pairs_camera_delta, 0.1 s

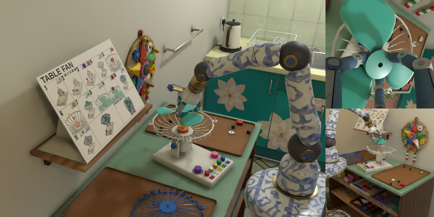R 85 5 1513, -27 56 78, 57 -56 60, 44, tips 0 -33 146, 23 13 145, -27 15 146. Base. Camera 1007, 2 -88 -47

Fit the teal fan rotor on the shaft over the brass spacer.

position x=+8 y=-14 z=+40 rotation rx=+0.4 ry=+4.4 rz=+2.4 grip=-15 thumb thumb_x=+0 thumb_y=+14 thumb_z=-4 index index_x=-7 index_y=-7 index_z=-3 middle middle_x=+14 middle_y=-14 middle_z=-7 | base forward=+0 left=+0 turn_left=+0.0
